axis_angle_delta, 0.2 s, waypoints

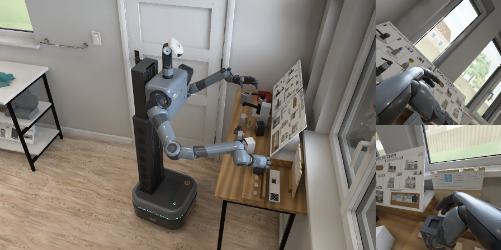R 707 -160 971, -11 69 -71, 98 19 4, 63, tips 17 7 124, 27 86 125, 6 86 125, -16 86 121. L 477 381 1117, 49 -87 1, -85 -48 -22, 81, tips 17 3 124, 28 -95 125, 6 -96 125, -17 -96 121. Base. Camera 869 -1564 2240, -32 73 -61, 91 41 2

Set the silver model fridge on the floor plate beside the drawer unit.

right position: -1.9 -2.5 3.0; rotation: -0.61 -0.59 -0.53 4.7; gripper: 6.3; thumb: 0.0 0.0 0.0; index: 0.0 0.0 0.0; middle: 0.0 0.0 0.0; ring: 0.0 0.0 0.0
left position: 0.4 -0.5 -0.4; rotation: 0.87 -0.45 -0.20 9.7; gripper: 7.5; thumb: 0.0 -0.3 0.0; index: 0.0 0.3 0.0; middle: 0.0 0.4 0.0; ring: 0.0 0.4 0.0
base: 0.0 0.0 0.0
